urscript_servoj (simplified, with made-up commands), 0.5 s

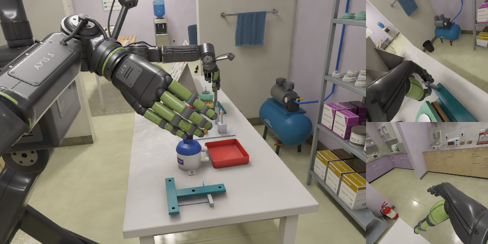R joints 92 80 -60 142 54 -106 141, 418 -344 328, 73 18 -66, 24 -97 0, 96, tips 15 -12 123, 21 106 124, 4 106 125, -13 107 122, -28 104 102. L joints 80 38 -78 43 43 -78 80, 653 490 90, 4 2 -100, -34 -94 -3, 11, tips 9 -30 124, 28 -52 126, 10 -59 125, -10 -39 69, -21 -40 62. Torso joints 436. Base. Camera 355 -784 497, 9 91 -41, 99 -13 -6
right: servoj([1.6016, 1.3888, -1.0550, 2.4858, 0.9501, -1.8490, 2.4543])
right: rq_move(0)
right: set_thumb([0.015, -0.012, 0.123])
right: set_index([0.021, 0.106, 0.124])
right: set_middle([0.004, 0.106, 0.125])
right: set_ring([-0.013, 0.107, 0.122])
right: set_little([-0.028, 0.104, 0.102])
left: servoj([1.4014, 0.6605, -1.3616, 0.7548, 0.7459, -1.3570, 1.4019])
left: rq_move(226)
left: set_thumb([0.009, -0.030, 0.124])
left: set_index([0.028, -0.052, 0.126])
left: set_middle([0.010, -0.059, 0.125])
left: set_ring([-0.010, -0.039, 0.069])
left: set_little([-0.021, -0.040, 0.062])
set_torso([0.436])
set_base([0.000, 0.000, 0.0000])

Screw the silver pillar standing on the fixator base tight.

left: servoj([1.4012, 0.6604, -1.3616, 0.7540, 0.7459, -1.3564, 1.4008])
left: rq_move(206)
left: set_thumb([0.018, -0.026, 0.124])
left: set_index([0.023, -0.061, 0.126])
left: set_middle([0.000, -0.057, 0.125])
set_base([0.000, 0.000, 0.0002])
